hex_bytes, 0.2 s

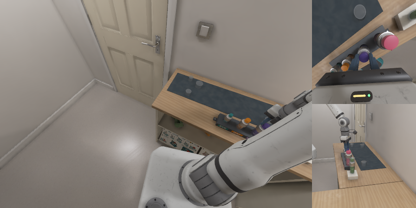R 557 580 262, 7 100 4, 52 0 -85, 29. Base. Camera 1569, 0 83 56, 100 0 0

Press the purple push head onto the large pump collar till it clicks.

800800800800800800A1C800800800
